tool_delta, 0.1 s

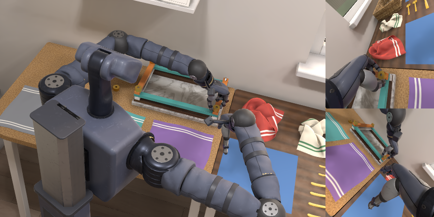R 310 1213 1144, 0 100 0, -4 0 100, 96, tips 15 -12 123, 21 106 124, 4 106 125, -13 107 122, -28 104 102. L 314 1274 1370, 0 100 0, -95 0 -32, 13, tips 14 -27 124, 16 -66 125, 7 -44 71, -10 -41 64, -21 -41 57. Base. Camera 2144, 5 69 72, 100 -8 0

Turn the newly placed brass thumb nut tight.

R500500500 L500500500500500500487t498483496i502517496m500500499r500500499l500500500 B500500500
